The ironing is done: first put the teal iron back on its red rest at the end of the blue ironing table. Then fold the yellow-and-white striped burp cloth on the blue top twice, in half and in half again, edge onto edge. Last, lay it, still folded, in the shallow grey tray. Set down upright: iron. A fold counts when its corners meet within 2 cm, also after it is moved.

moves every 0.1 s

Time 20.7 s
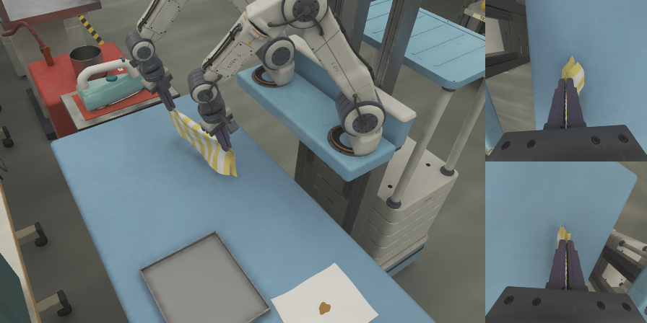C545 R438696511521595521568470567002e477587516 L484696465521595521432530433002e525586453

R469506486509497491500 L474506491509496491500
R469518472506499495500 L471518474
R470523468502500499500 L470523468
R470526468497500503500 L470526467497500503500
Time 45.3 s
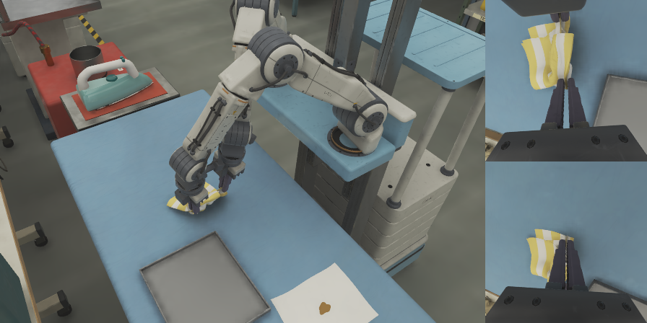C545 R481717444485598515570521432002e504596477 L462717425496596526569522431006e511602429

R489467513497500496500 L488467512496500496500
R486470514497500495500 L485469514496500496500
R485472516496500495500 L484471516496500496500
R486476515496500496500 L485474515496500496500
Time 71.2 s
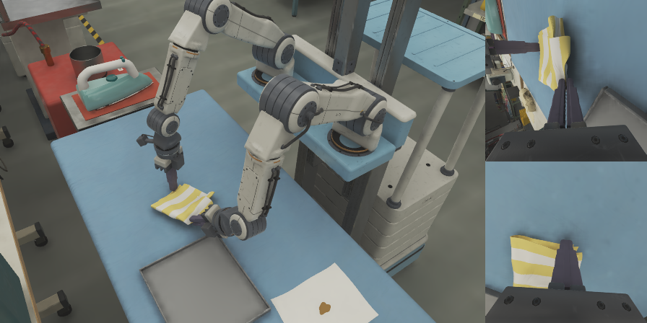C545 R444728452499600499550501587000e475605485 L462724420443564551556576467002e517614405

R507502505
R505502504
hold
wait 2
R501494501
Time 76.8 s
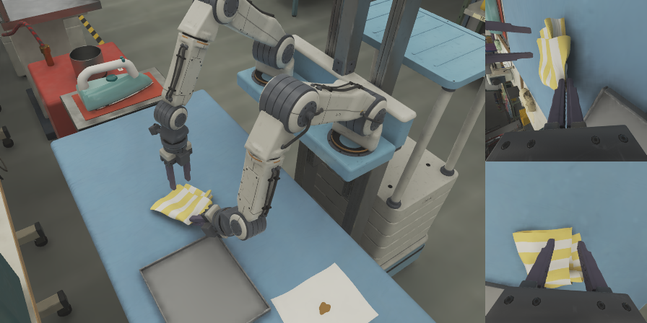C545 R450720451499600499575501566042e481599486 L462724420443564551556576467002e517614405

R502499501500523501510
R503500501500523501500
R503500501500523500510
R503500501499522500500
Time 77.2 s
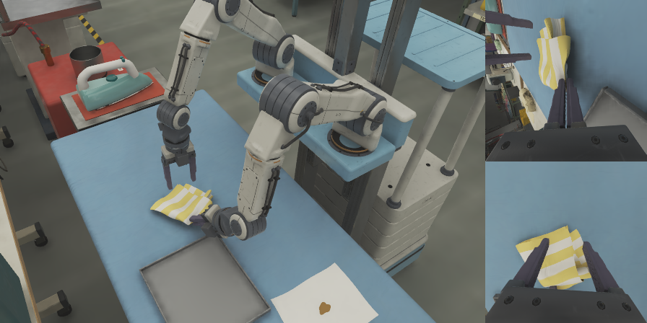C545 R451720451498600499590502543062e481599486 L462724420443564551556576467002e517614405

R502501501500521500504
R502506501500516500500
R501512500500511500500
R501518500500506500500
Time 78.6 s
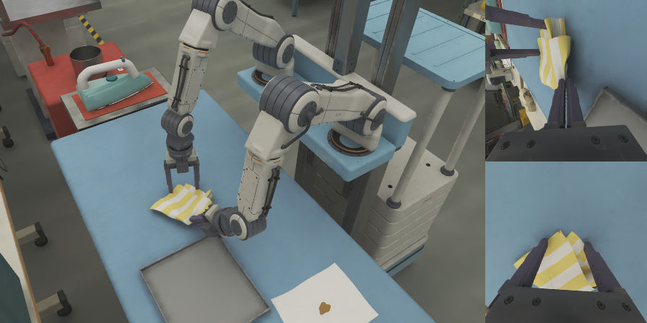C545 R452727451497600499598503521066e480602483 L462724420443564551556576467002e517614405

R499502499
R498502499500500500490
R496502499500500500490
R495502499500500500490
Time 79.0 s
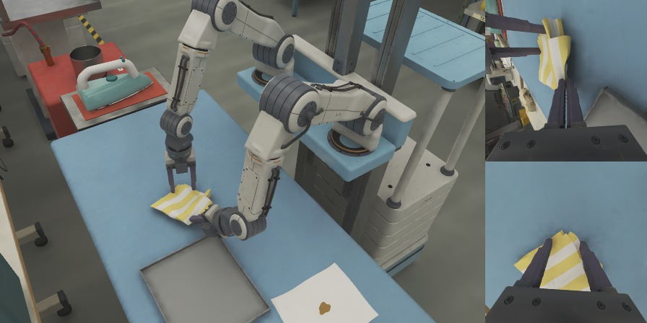C545 R451727451497600499598503521046e479603483 L462724420443564551556576467002e517614405

R495502499
R495502499500500500490
R495502499500500500490
R496502500500500500503
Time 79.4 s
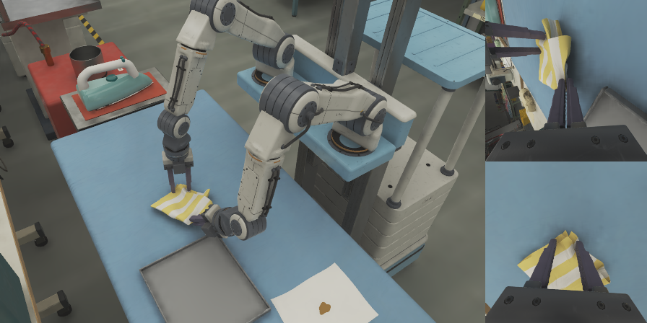C545 R450727451497600499598503521036e478603483 L462724420443564551556576467002e517614405

hold
hold
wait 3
R499495500
R499489500
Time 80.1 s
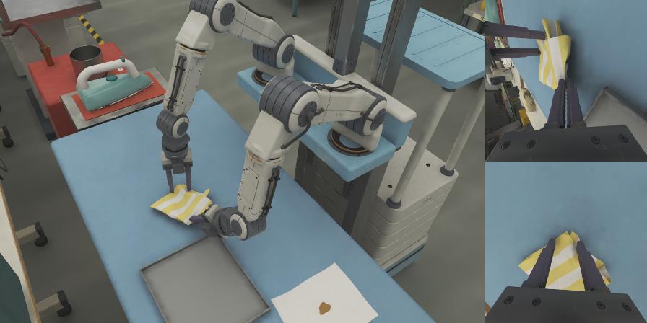C545 R449727451497600499598503521039e478603483 L462724420443564551556576467002e517614405

R499482500
R499477501500500500514
R497473502
R495470503500500500509
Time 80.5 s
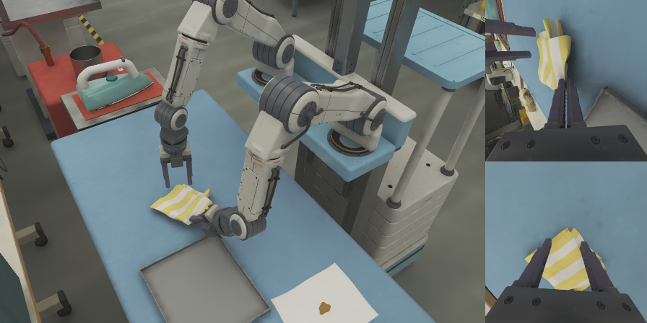C545 R449720451497600499598503521053e480599486 L461724420443564551556576467002e517614405

R495472503
R495478502
R497487502
hold
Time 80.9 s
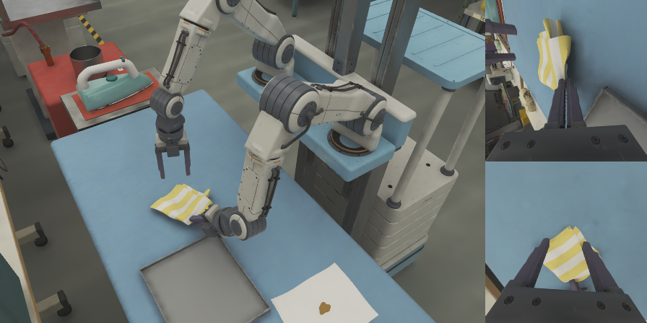C545 R447712452497600499598503521060e482595490 L462724420443564551556576467002e517614405

hold
hold
R499501500500497500495
R499503499500493500486
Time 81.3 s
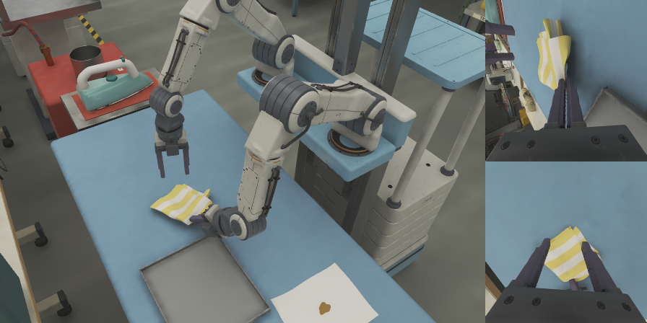C545 R447712452497600499597503523047e482595490 L462724420443564551556576467002e517614405

R498505499501487500500
R498507499501482499490
R497508499501479499500
R497508499500478499490
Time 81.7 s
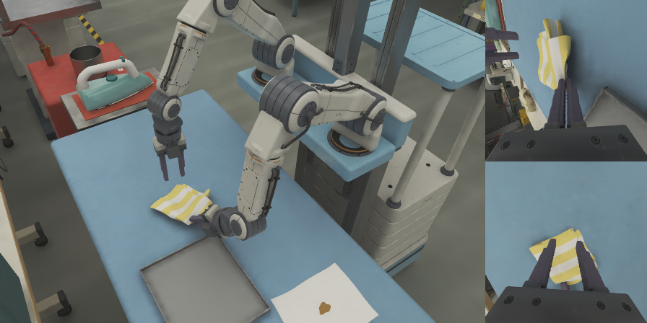C545 R446714452498600499591502542027e481596489 L461724420443564551556576467002e517614405

R496508499500477500500
R496508499500477500490
R496508499501477500500
R497508499501477499492
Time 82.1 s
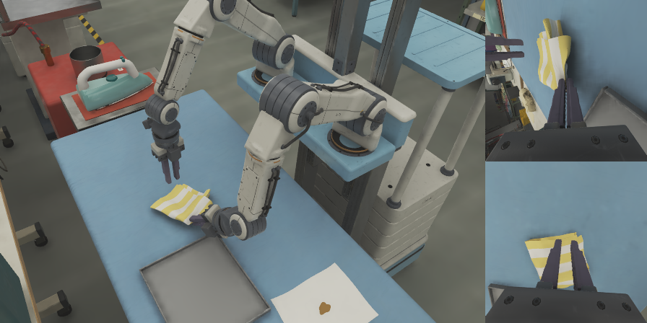C545 R445717451499600500576501566007e479599488 L461724420443564551556576467002e517614405

R497509499501477499500
R497510499500478499493
R497513499500480500500
R497517500500483500500
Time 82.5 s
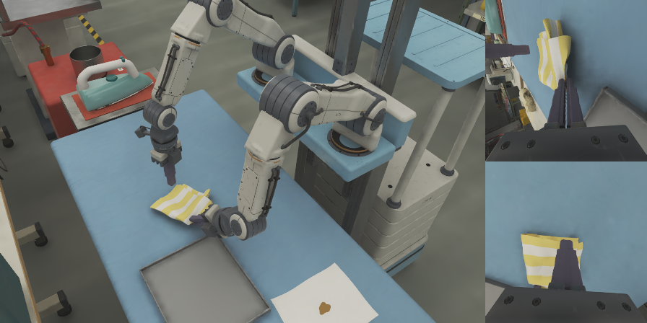C545 R444721451500600500556500583000e477601487 L462724420443564551556576467002e517614405

R498520500500489500500
R499520500
R500514499500498500500
hold
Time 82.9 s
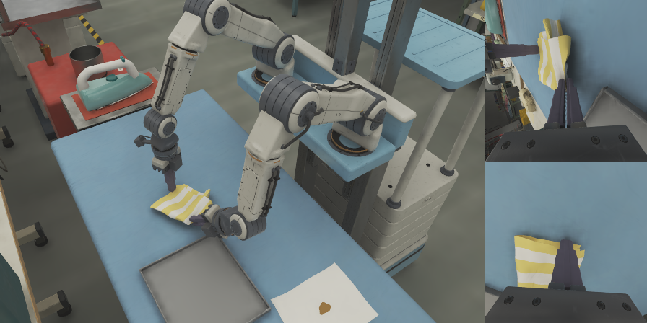C545 R443727451500600500550500587000e475606484 L461724420443564551556576467002e517614405

hold
R500500500
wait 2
R500501501
hold
R500502501
R501501501
R503501502
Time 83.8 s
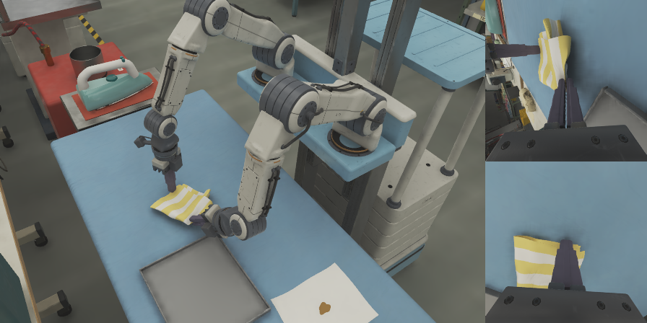C545 R443727451500600500550500587000e474606484 L462724420443564551556576467002e517614405

R505501504
R506501505
R506501505
R505501504
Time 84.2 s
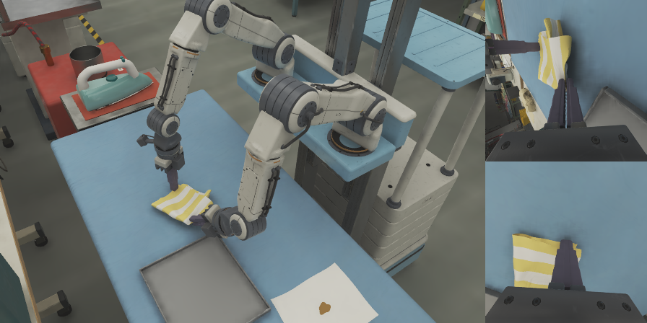C545 R445727452500600500550500587000e475605484 L462724420443564551556576467002e517614405

hold
hold
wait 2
R500502498
R498502496
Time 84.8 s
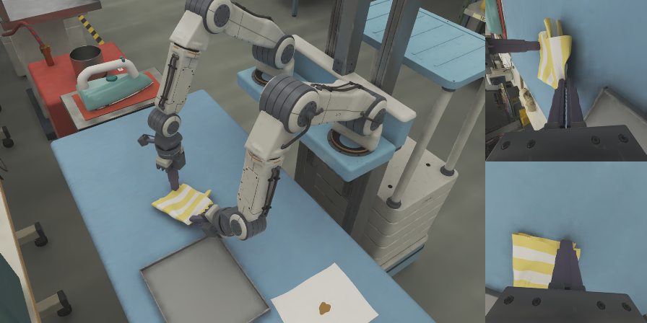C545 R445727452500600500550500587000e475605485 L462724420443564551556576467002e517614405

R497502494
R497501493
R498501494
hold
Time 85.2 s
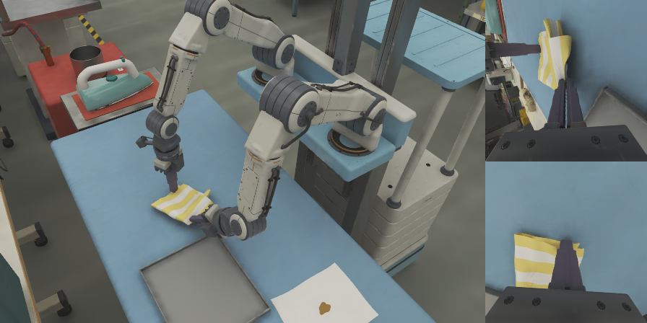C545 R445727451500600500550500587000e475606484 L462724420443564551556576467002e517614405

hold
hold
R499494499
R498488499
R494488500500500501500
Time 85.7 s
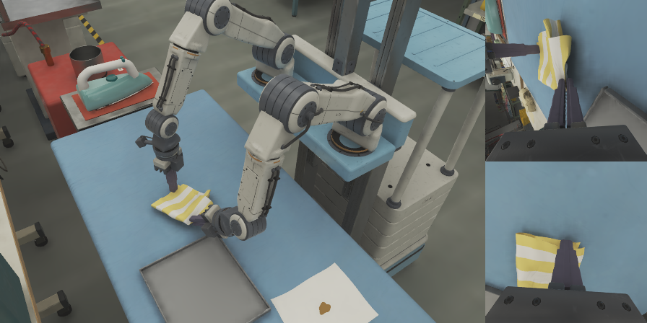C545 R444726450500600500550500587000e476605484 L461724420443564551556576467002e517615405

R491494500501500501500
R492505501
R496511500
R499510501
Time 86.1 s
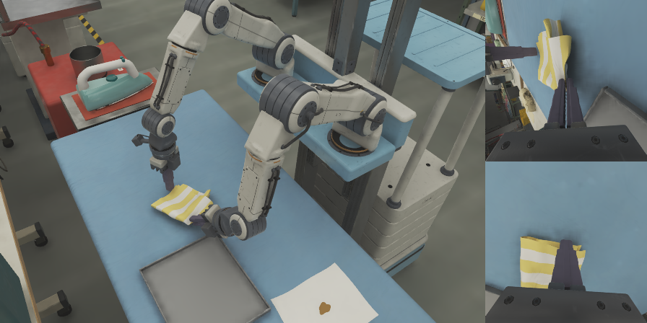C545 R442726451499600501550499587000e475606484 L462724420443564551556576467002e517614405

hold
R500502500
hold
hold
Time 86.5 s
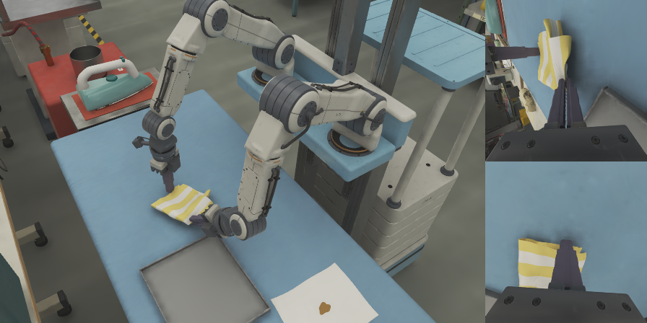C545 R442727451499600501550500587000e474607484 L461724420443564551556576467002e517614405

hold
R500500500500500501500
hold
R500501499
hold
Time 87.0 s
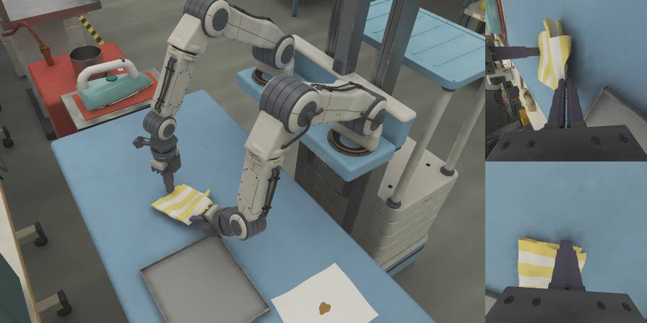C545 R442728450498600501550500587000e474607483 L461724420443564551556576467002e517614405

R501502500
R503502502
R505502504
R506502505
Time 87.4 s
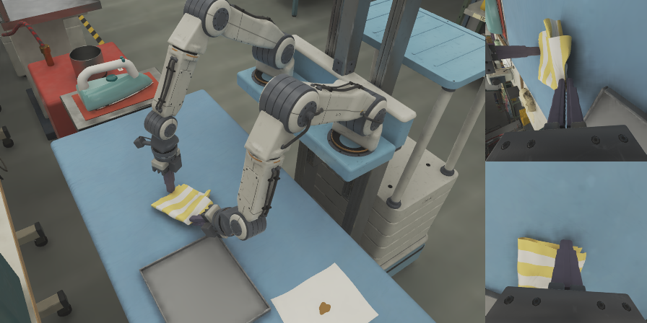C545 R443728451498600501550500587000e475606483 L462724420443564551556576467002e517614405

R506502507500501500500
R506502507
R506502507
hold
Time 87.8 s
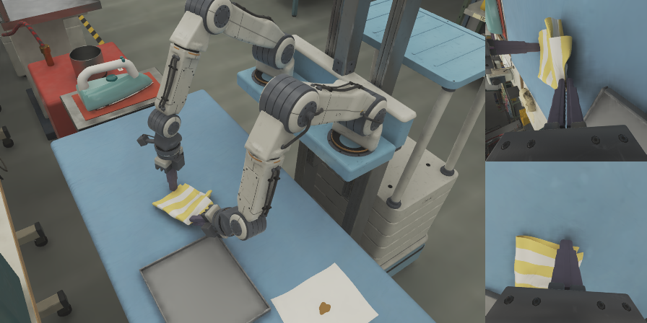C545 R444728452498600500550501586000e475605484 L462724420443564551556576467002e517614405

hold
hold
R501493502
R502485502501500500510
R502479501500504500509
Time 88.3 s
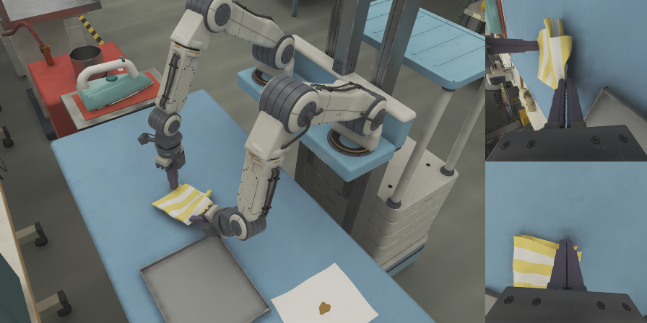C545 R445726453498600501550500586010e476603485 L461724420443564551556576467002e517615405

R503480500500509500508
R504487500500515499500
R504494499499519499511
R505499499499521499500
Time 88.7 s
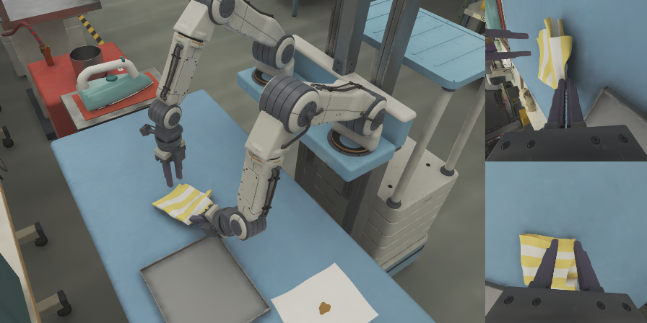C545 R446720453498600501562500578029e478600487 L462724420443564551556576467002e517614405

R505500499499521500511
R506499500500521500500
R506499500500521500509
R505500500500520499500
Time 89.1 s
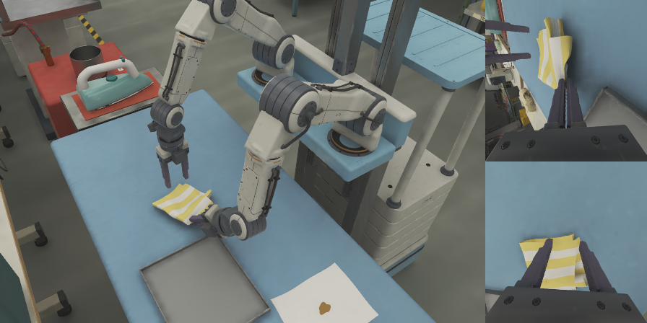C545 R448720453499600500580501560049e479599487 L461724420443564551556576467002e517614405

R504502499499518499500
R503507500499514500500
R502513500500509500500
R501518500
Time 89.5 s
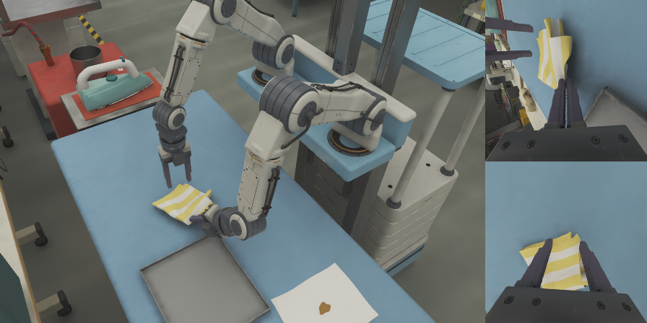C545 R449722453499600500590501544049e479600486 L462724420443564551556576467002e517614405

R501518500500501500503
R500513500
hold
hold
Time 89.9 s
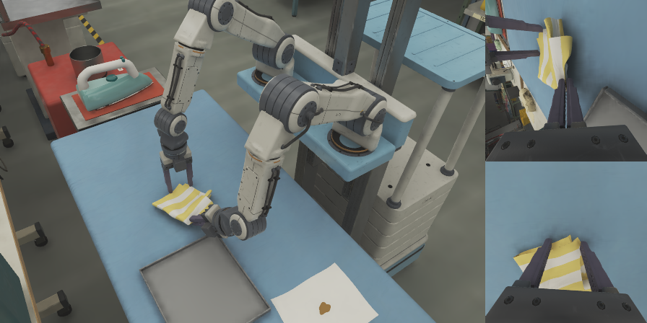C545 R449727453499600500590501543052e477603484 L462724420443564551556576467002e517614405

R500500500500500500497
R500500500500500500509
hold
hold
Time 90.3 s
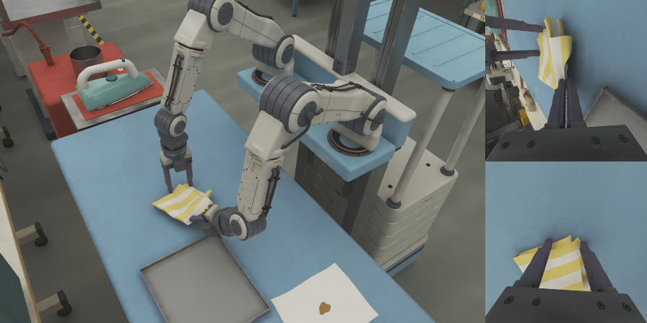C545 R449727453499600500590501543051e477603484 L461724420443564551556576467002e517614405

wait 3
R499501501500500499500
R499502501
R499504500
R500504499500500500495
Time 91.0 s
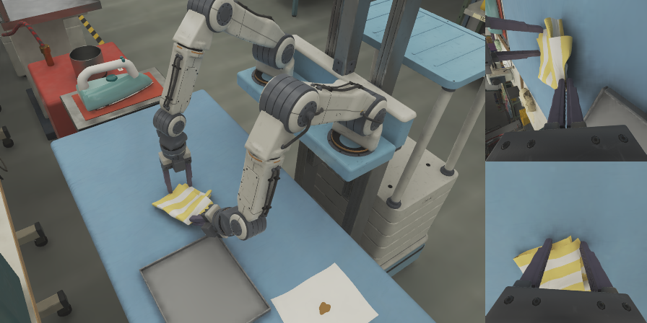C545 R449728453500600500590500543050e477604484 L462724420443564551556576467002e517614405

hold
R499504499500500500490
R499504499501500499495
R498503499501500499497
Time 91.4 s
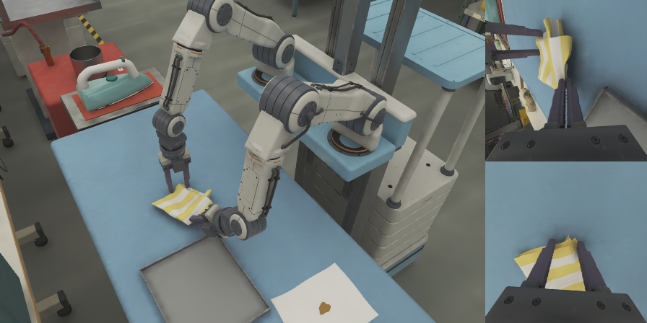C545 R448728452500600500590500543040e477604484 L462724420443564551556576467002e517615405

R498503499
R498503500500500500496
R498503499
hold
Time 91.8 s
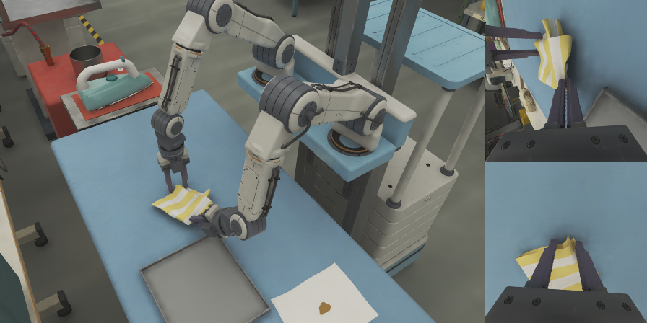C545 R447728452500600500590500543034e476604484 L462724420443564551556576467002e517614405

hold
hold
R500494500
R499485500500500500512
R498474501
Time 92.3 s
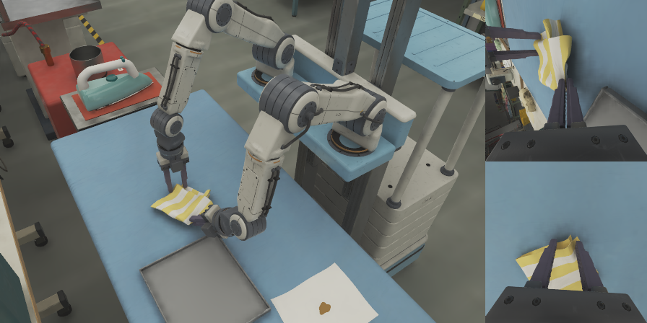C545 R447726452500600500590500543035e477603485 L461724420443564551556576467002e517615405

R497467502500500500530
R495468503
R494472504
R495482503
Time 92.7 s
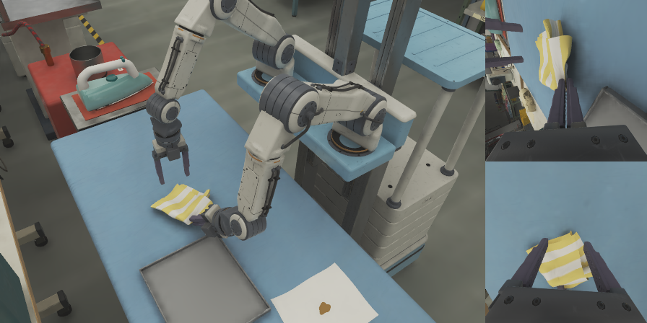C545 R446715453500600500590500543065e480597489 L461724420443564551556576467002e517614405

hold
hold
hold
R500500500 L502494496498498501500
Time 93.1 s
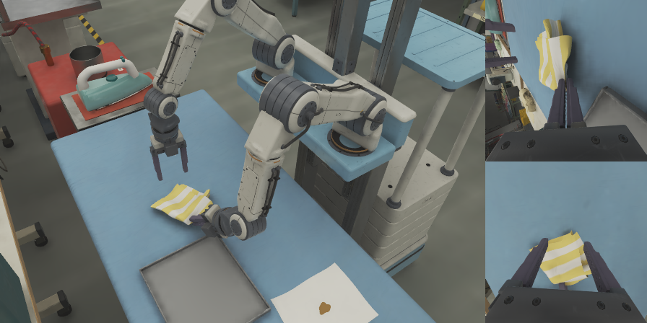C545 R445713453500600500590500543065e480596490 L462724420443564551556576467002e517614405

L503488492497495502500
L506483486495493503500
L508483482494493503500
L508484479494494503500
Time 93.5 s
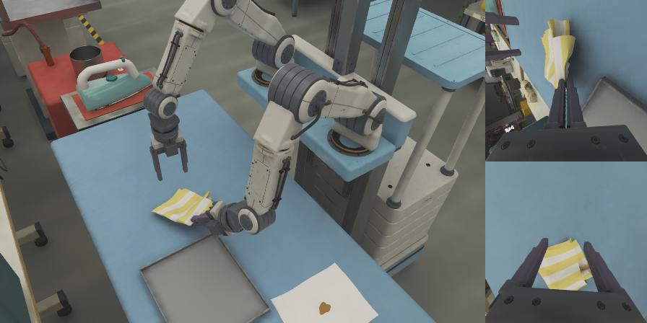C545 R445713453500600500590500543065e480596490 L463719415437565543556576467002e520609406

L507487479495496503500
L505492486
L503496493498499501500
hold
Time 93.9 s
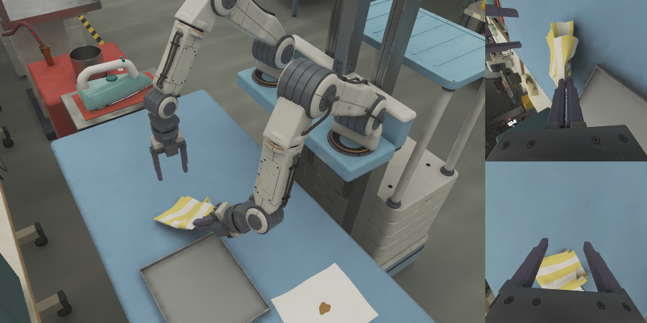C545 R445713453500600500590500543065e480596490 L465716411434565539555576466002e524606405

hold
L500500500
hold
hold
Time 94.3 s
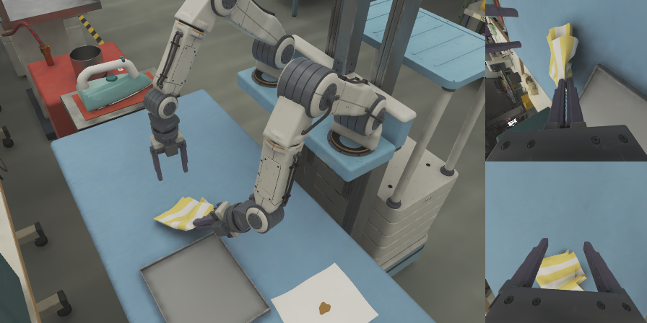C545 R445713453500600500590500543065e480596490 L465716411434565538555576466002e524606405

hold
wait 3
L500500498
L503500490
L506499480499501500500
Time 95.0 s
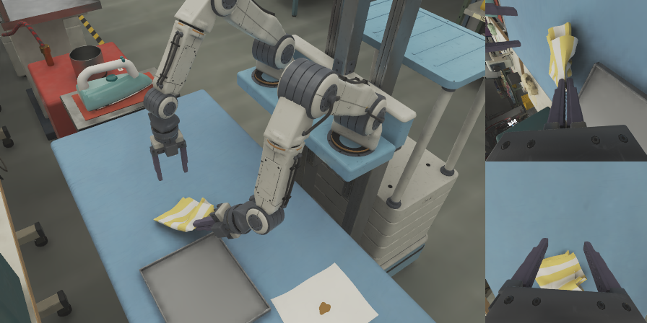C545 R445713453500600500590500543065e480596490 L465716410434565538555576466002e525606405

L509499470498501500500
L510499463497502500500
L510500459497503500500
L510501456497504500500
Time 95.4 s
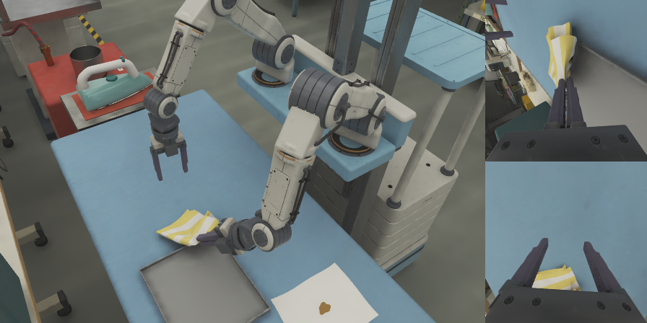C545 R445713453500600500590500543065e480596490 L469716396435566538554575462002e529608400

L509502455498505500500
L509502454498506500500
L508503454499506500500
L507503455499506500500
